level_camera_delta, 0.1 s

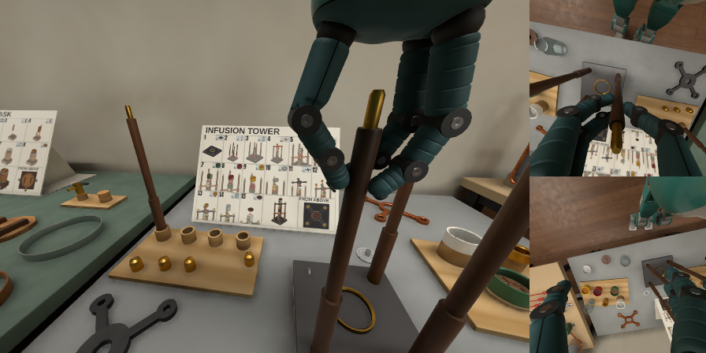R 329 -90 -37, 1 100 0, -96 1 27, 126, tips 0 -75 146, 12 74 147, -12 74 147. L 73 51 129, 1 100 1, -100 1 -1, 4, tips 0 14 145, 12 -13 147, -12 -1 144. Base. Head 15 23. Camera 1074, 0 39 92, 100 0 0

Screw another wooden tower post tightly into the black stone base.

R500500500t500500500i500500500m500500500 L502500499499473500506t500502500i500496500m500494501 B500500500 E500500
